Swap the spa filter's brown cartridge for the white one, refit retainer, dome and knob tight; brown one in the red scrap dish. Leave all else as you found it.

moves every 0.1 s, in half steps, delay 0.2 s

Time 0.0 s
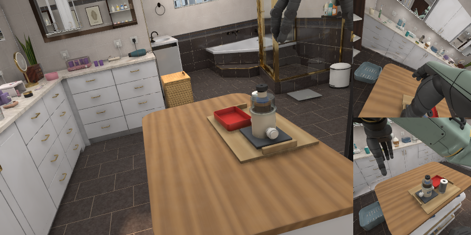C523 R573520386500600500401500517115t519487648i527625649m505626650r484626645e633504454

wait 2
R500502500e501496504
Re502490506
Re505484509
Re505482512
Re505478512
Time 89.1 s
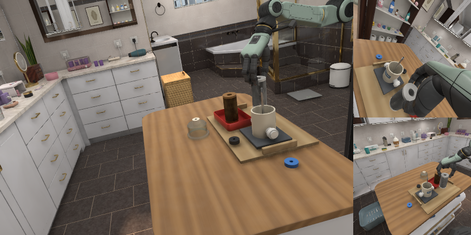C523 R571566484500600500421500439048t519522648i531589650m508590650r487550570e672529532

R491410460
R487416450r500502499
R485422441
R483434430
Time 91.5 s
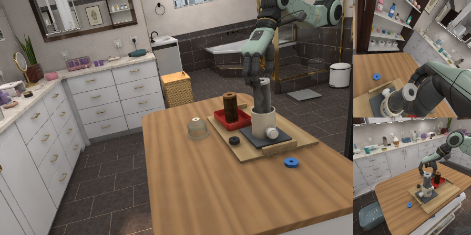C523 R563567451501600500421501439048t519522648i531589650m508590650r487552567e653528521

R501544501
R500534500
R500526500
R500522500
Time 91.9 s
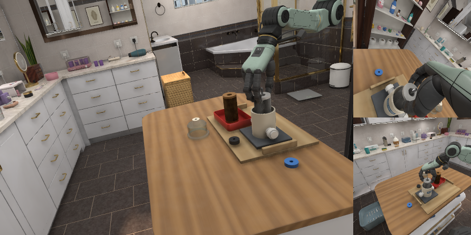C523 R564578451500600500421500439048t519522648i531589650m508590650r487552567e655529522

R501518501
R501510501
hold
hold
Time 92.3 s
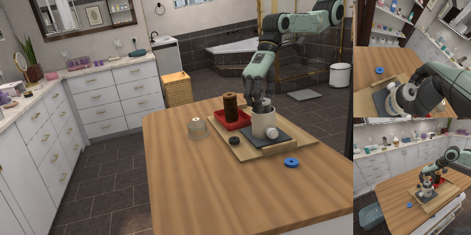C523 R564582451500600500421500439048t519522648i531589650m508590650r487552567e655529523

Rt500509499i500496500m500495499
Rt500503500i500499500m500498500
Rt500499500i500501500m500501500
hold
Rt500499500i500501500m500501500
Ri500501500m500501500
Rt500497500i500503500m500503500
Rt500493500i500507500m500506500r500498503
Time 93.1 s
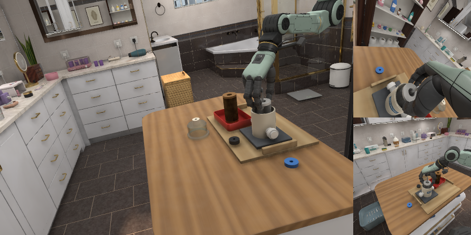C523 R564582451500600500421500439052t519520649i531590650m508591650r487552567e655529523

Rt500493500i500508500m500508500r500497507
Rr500497508
Ri500503500r500498508
hold
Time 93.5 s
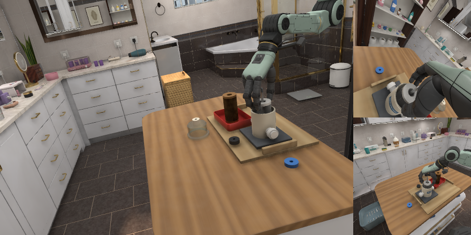C523 R564582451500600500421500439067t519513649i531598650m508599650r487549574e655529523

Ri500501500r500500504
hold
R500498500
R500488500
R500474500
